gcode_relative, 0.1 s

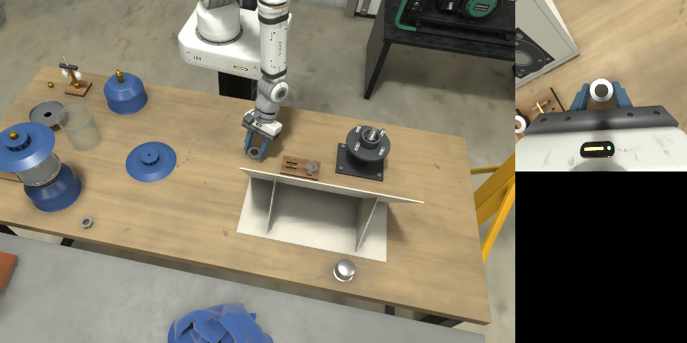R 426 239 28, 36 -12 -93, -30 -95 0, 44. Base. Camera 1130 418 989, -54 -13 -83, -28 96 4

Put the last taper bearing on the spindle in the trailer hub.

G91 G1 X-4.7 Y7.5 Z10.7 A0.0 B0.0 C1.0 S33.7
